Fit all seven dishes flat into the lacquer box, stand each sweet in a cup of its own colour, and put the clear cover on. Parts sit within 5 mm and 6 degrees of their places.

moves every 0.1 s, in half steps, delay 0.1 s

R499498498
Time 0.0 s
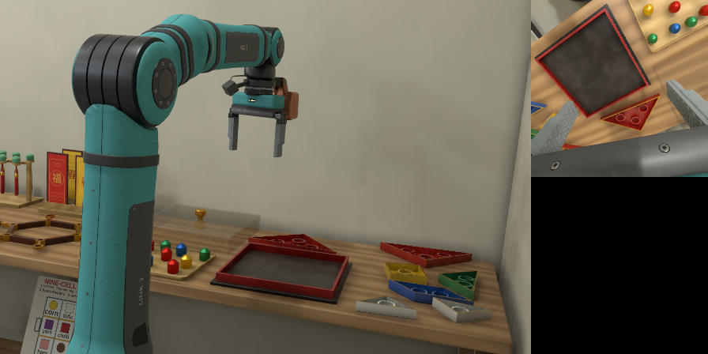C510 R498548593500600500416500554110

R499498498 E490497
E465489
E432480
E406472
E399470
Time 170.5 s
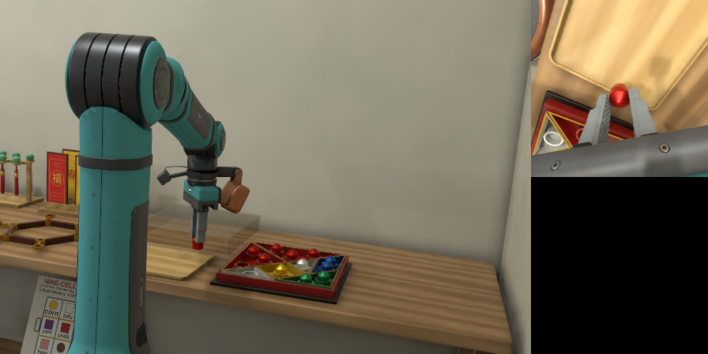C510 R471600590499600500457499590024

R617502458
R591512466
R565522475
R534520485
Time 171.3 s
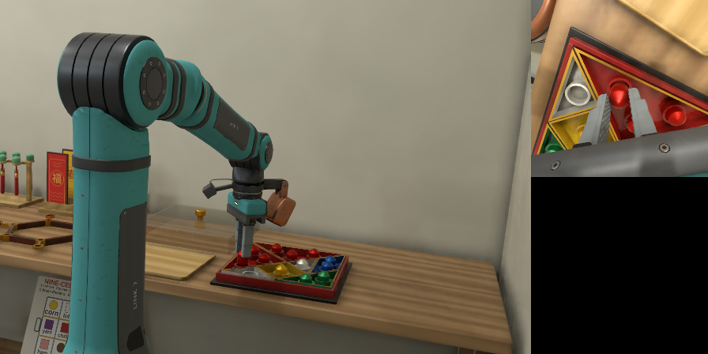C510 R495603582500600500457500590024

R500500500
R500504500
R501506498
R501508498
R501510498
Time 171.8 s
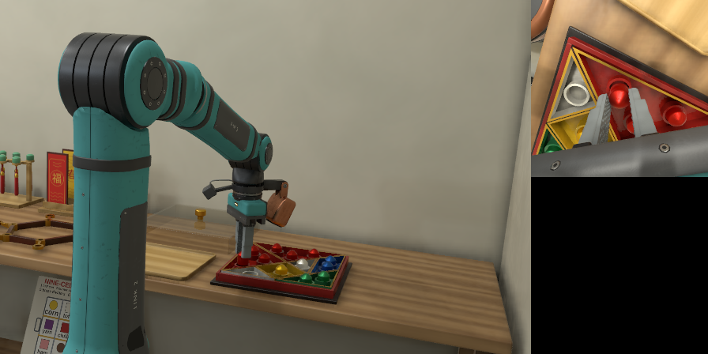C510 R495604582500600500457500590024

R499510497
R499510497
R501496498
hold
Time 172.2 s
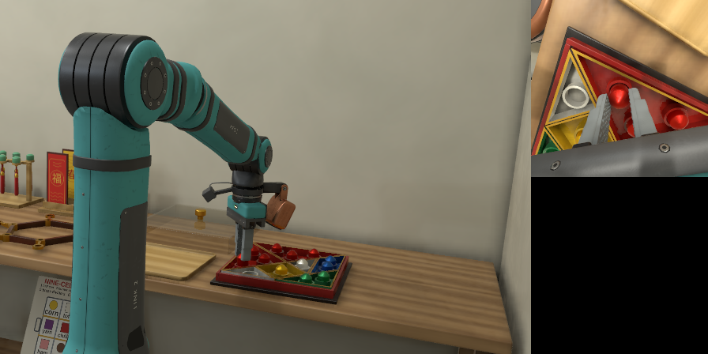C510 R495606582500600500457500590024

hold
hold
hold
hold
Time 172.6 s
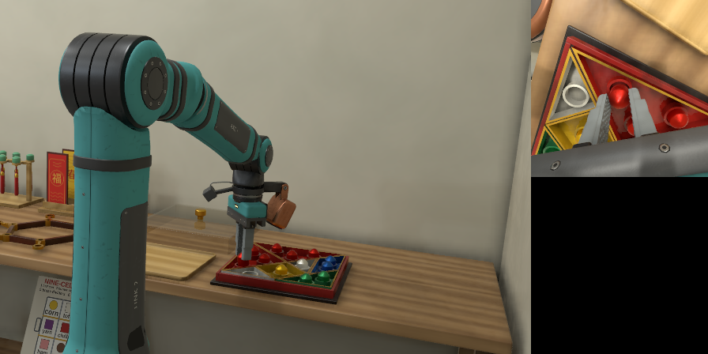C510 R495605582500600500457500590024

hold
R499502497
R499504497
R498506499
R500506500
R500508500
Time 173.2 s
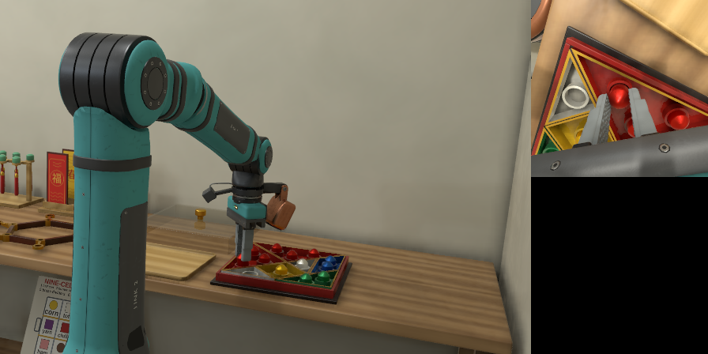C510 R495606582500600500457500590024

R501498498
hold
hold
hold
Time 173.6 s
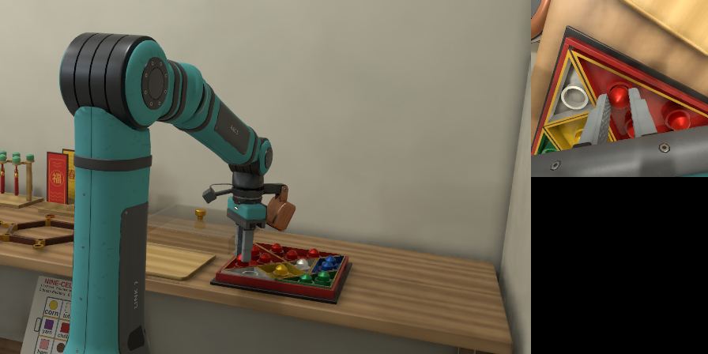C510 R495606582500600500457500590024

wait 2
R500492500
R500486500
R501482498
R499482497
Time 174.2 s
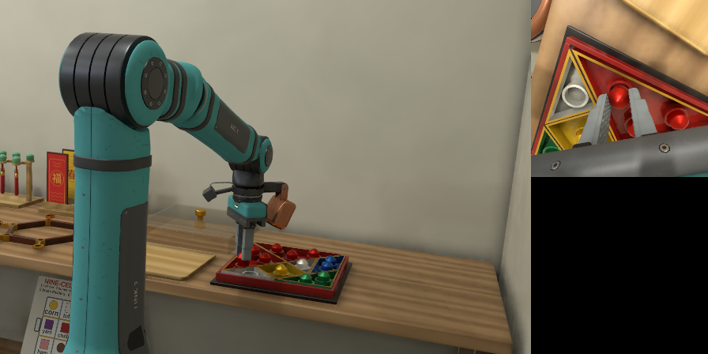C510 R495605582500600500457500590024

hold
hold
hold
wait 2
R502500501
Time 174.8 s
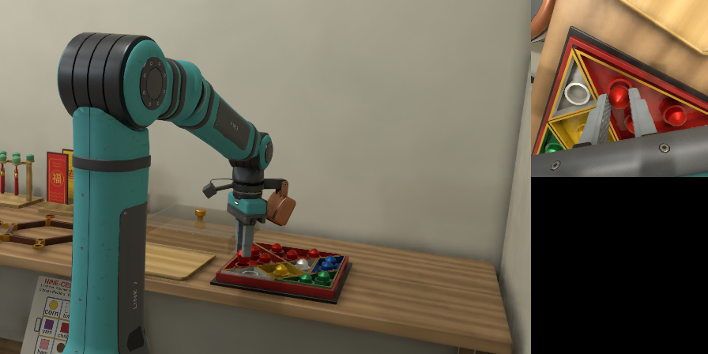C510 R495603582500600500457500590024

R502502501
R502506501
R501508498
R499508497
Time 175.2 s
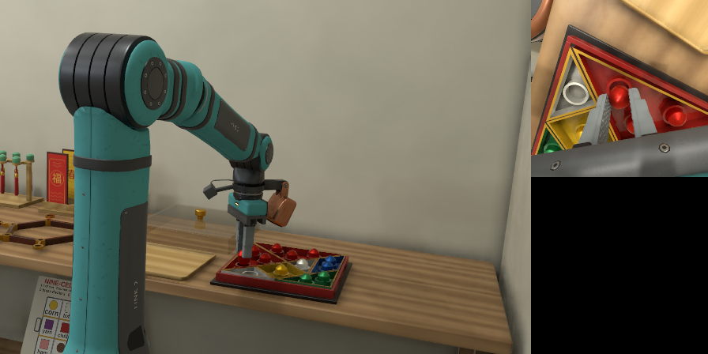C510 R496604582500600500457500590024

R499508497
R499510497
R501510498
R501510498
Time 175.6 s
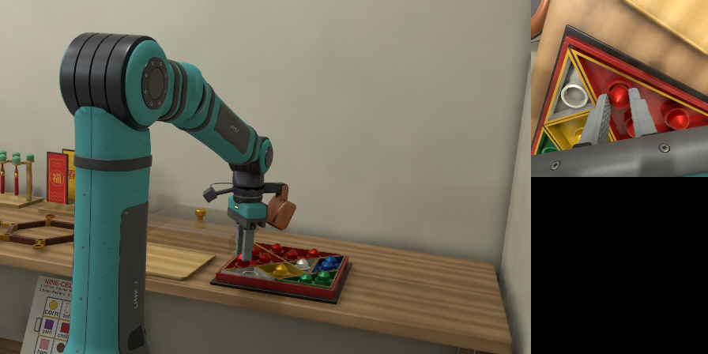C510 R496606582500600500457500590024

R501496498
hold
hold
hold
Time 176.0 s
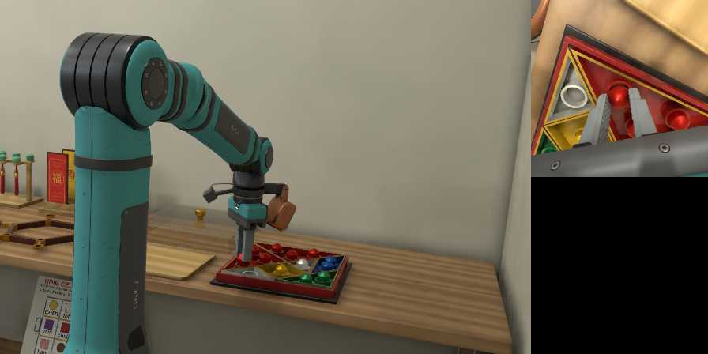C510 R496606582499600500457500590024

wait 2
R498500499
R500502500
R500506500
R501508498
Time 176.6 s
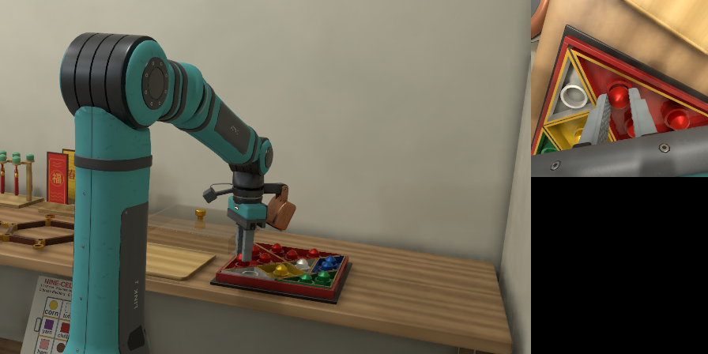C510 R496606582500600500457500590024

R499510497
R501510498
R501496498500500500496
R502494501501500498508
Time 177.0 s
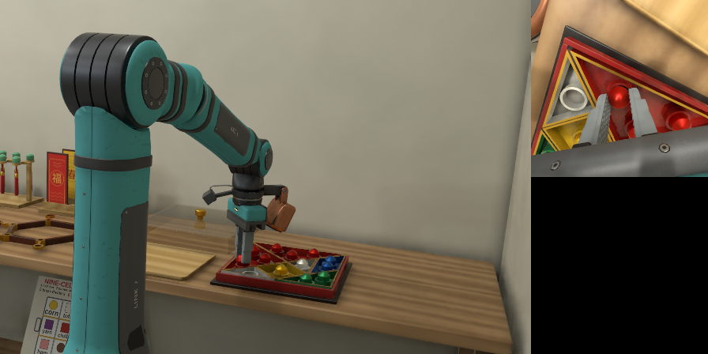C510 R495607582499600500457500590025

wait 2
R499496497500500500500
hold
R499494497
R499488497
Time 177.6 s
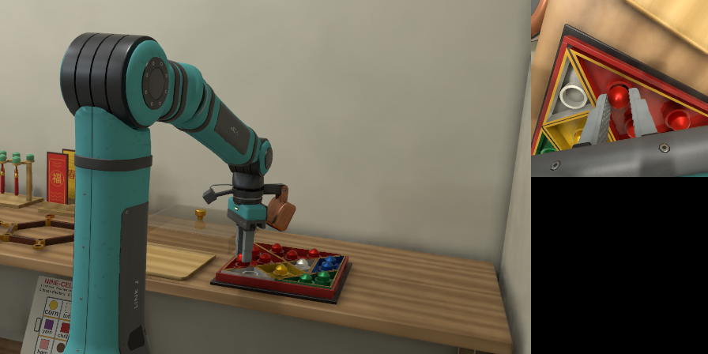C510 R496606582500600500457500590025

R499484497
R499480497
R501484498
hold
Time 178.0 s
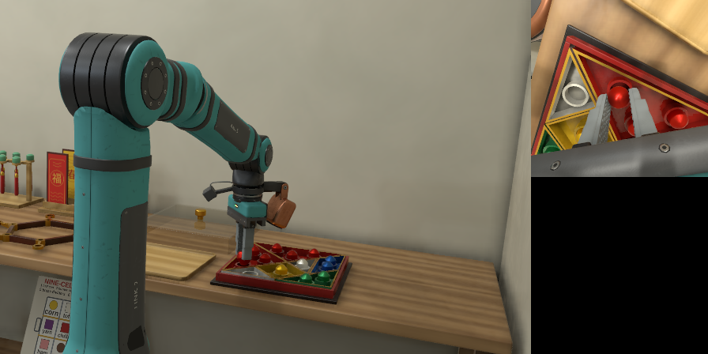C510 R495605582500600500457500590025

hold
hold
R498498499
hold
R496500498
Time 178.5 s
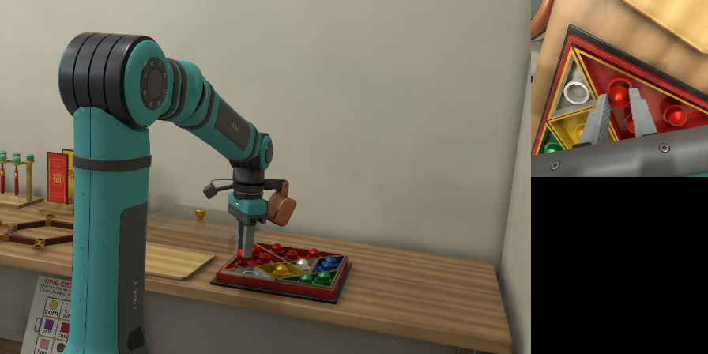C510 R496604582500600500457500590025

R496504498
R497508496
R499508497
R501508498
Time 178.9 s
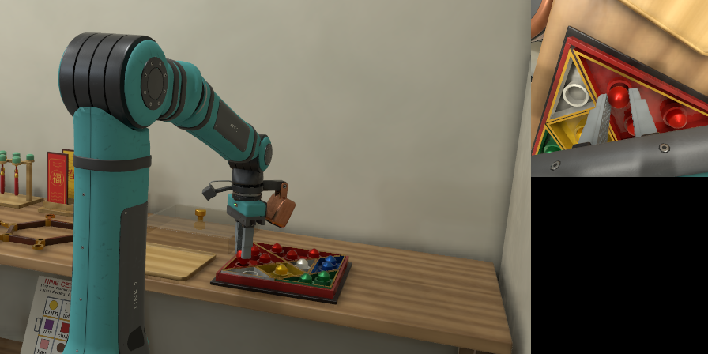C510 R495605582500600500457500590025

R501508498
R499510497
R499508497
R499506497
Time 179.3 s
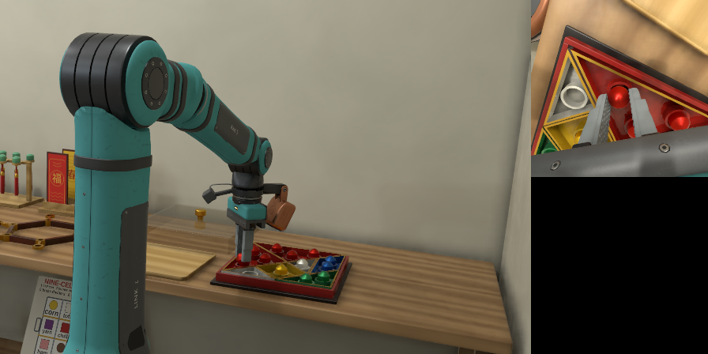C510 R495606582500600500457500590025

hold
hold
hold
R500498500500500500510
R500498500500500500507
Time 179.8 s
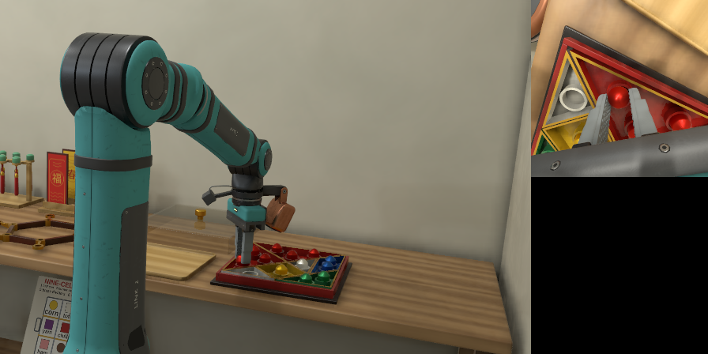C510 R495607582500600500457500590025

hold
R499498497
R499496497
R499482497
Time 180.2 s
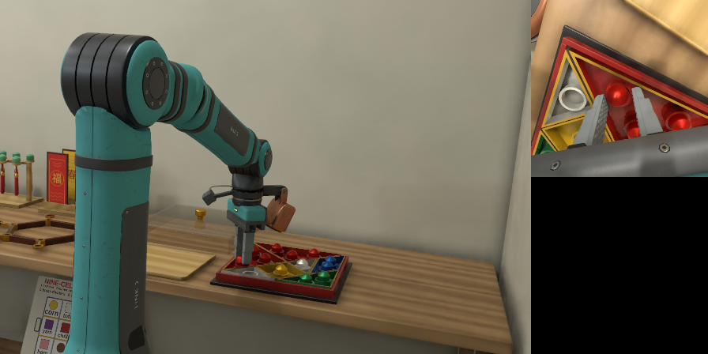C510 R495607582500600500457500590032

R496468498
R485460499
R466462502
R433476506
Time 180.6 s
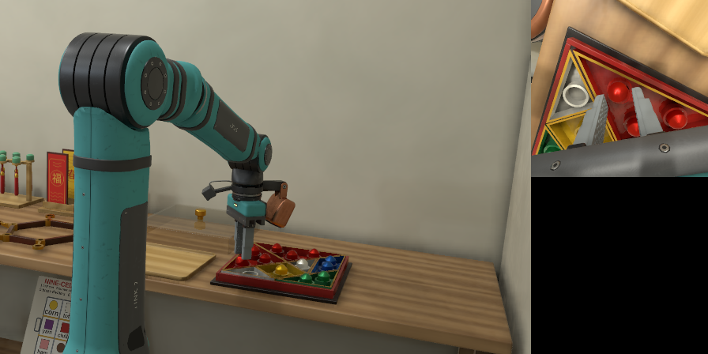C510 R495604582500600500457500590032

R398490509
R369500511
R353504512
R344504512
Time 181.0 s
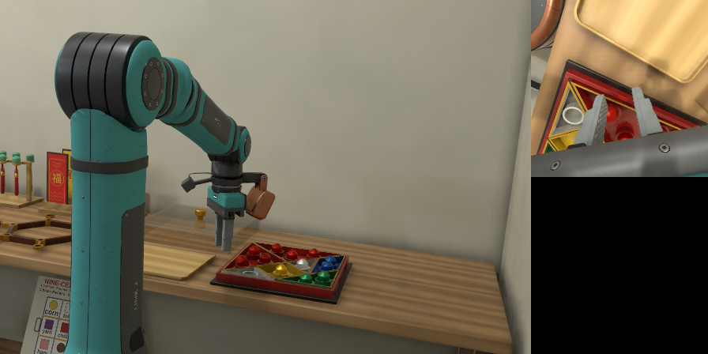C510 R481601584500600500457500590032

R341506513
R341506513
R341506513
R341506513
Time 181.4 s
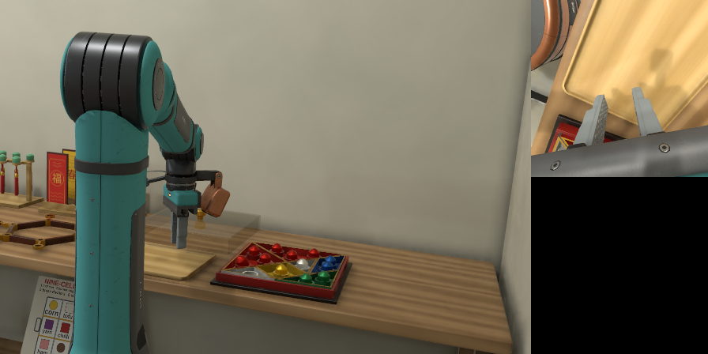C510 R455602586501600500457500590032

R341506513
R348506512
R362506512
R392504509
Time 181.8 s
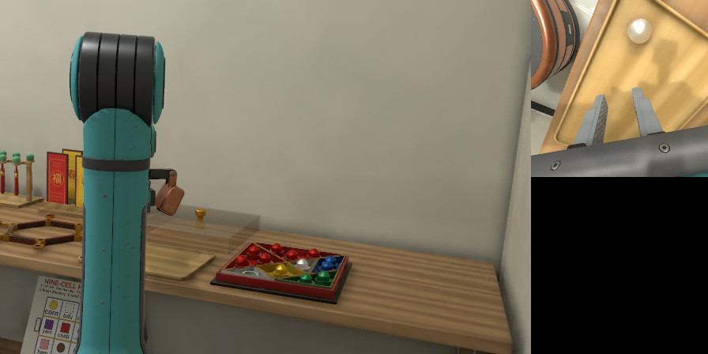C510 R429604588501600500457500590032

R424504506
R459500503
hold
hold
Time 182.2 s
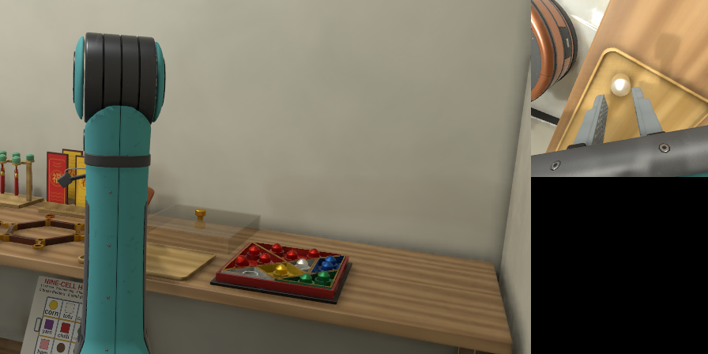C510 R414605590501600500457500590032

hold
R499502497
R499508497
R499518497
